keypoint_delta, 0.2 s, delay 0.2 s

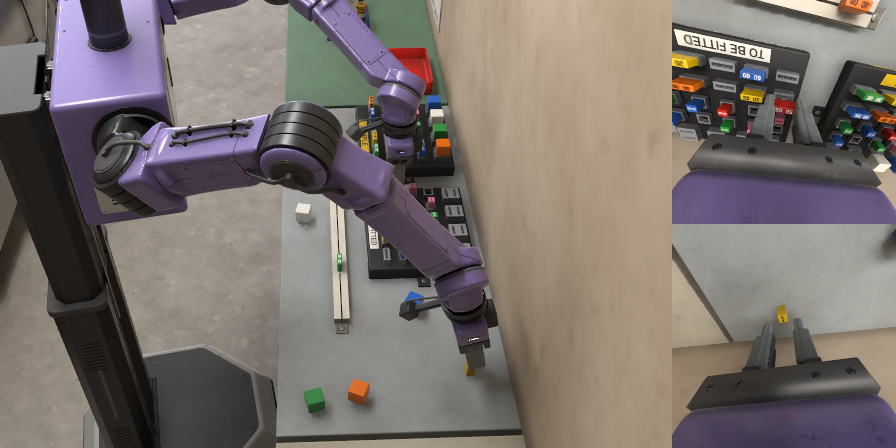R 221 1068 784, 22 98 3, -12 0 99, 28. L 114 1046 1204, 0 100 0, -3 0 100, 28. Base. Camera 1987, -1 70 72, 100 1 0

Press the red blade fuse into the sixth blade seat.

R500500500 L499513500500501472499501527 B500500500
